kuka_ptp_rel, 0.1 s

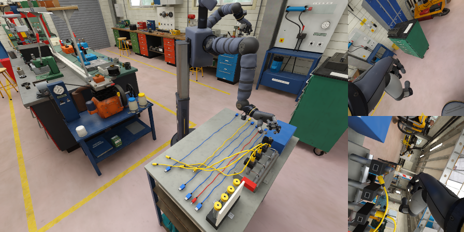R joints -29 106 -65 94 -17 -70 112, 156 -829 233, -25 -92 -31, 95 -29 10, 16, tips 17 25 106, 17 69 108, 6 44 74, -10 41 65, -22 39 59. L joints 122 17 -81 113 88 -99 96, 411 -21 546, 0 0 -100, -100 0 0, 13, tips 17 -27 106, 17 -67 107, 6 -43 74, -10 -40 66, -21 -39 60. Torso joints 896. Base. Camera -421 -1331 807, 13 80 -59, 98 -19 -4

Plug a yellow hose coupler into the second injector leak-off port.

R: PTP_REL {A1 0.26, A2 0.95, A3 2.59, A4 -0.39, A5 6.78, A6 4.14, A7 -1.37}
R: GRIP(16.9)
R: SET_little({little_x 0.8, little_y 0.2, little_z 0.9})
L: PTP_REL {A1 -0.16, A2 0.03, A3 -0.14, A4 0.25, A5 -0.18, A6 0.11, A7 0.21}
L: GRIP(13.2)
SET_torso({t1 2.0})
